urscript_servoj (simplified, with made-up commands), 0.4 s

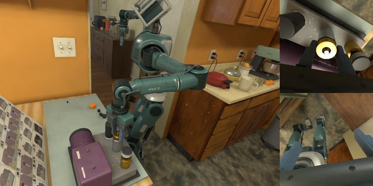R joints -1 123 35 136 -44 86 -125, 252 -243 346, 0 0 -100, 0 -100 0, 110. L joints 85 123 -93 109 90 -82 -150, 180 592 145, 0 0 -100, -70 72 0, 39. Torso joints 466. Base. Camera 157 1067 604, -8 -88 -47, -99 1 13
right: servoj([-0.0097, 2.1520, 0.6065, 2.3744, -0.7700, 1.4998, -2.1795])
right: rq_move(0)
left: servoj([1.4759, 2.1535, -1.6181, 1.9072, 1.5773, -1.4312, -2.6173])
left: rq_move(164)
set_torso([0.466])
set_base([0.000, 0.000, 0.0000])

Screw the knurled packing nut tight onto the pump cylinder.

left: servoj([1.4755, 2.1542, -1.6164, 1.9090, 1.5785, -1.4327, -2.6189])
left: rq_move(130)
set_base([0.000, 0.000, 0.0001])
